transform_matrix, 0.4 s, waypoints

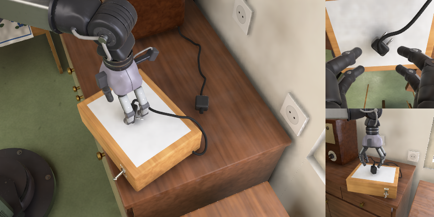R 90 -693 149, 0 0 -100, -54 -84 0, 58, tips 18 -37 147, 18 37 146, -18 37 146, -18 -37 146. Camera -339 -974 854, 53 23 -82, 39 -92 -1
matrix: 0.844 -0.536 -0.002 0.090 -0.536 -0.844 0.003 -0.693 -0.004 -0.001 -1.000 0.149; gripper: 0.058; thumb: 0.018 -0.037 0.147; index: 0.018 0.037 0.146; middle: -0.018 0.037 0.146; ring: -0.018 -0.037 0.146

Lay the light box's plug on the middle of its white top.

matrix: 0.844 -0.536 -0.002 0.090 -0.536 -0.844 0.003 -0.693 -0.004 -0.001 -1.000 0.179; index: 0.018 0.038 0.146
